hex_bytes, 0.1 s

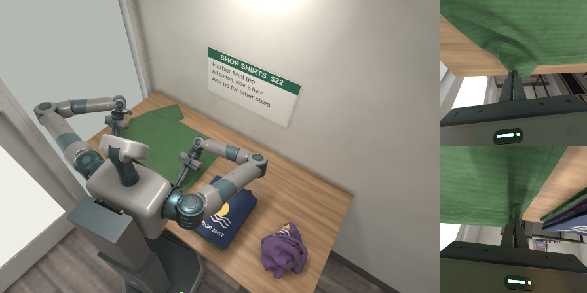R -186 1243 727, -47 59 -66, 82 0 -57, 5. L -573 1190 946, -22 85 -48, 91 0 -42, 4. Base. Camera 1319, 3 78 63, 100 -4 0

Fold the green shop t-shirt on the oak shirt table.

8257F97BB7FA7B4808F3A8618157AF7FE7B97FDFFF800800800
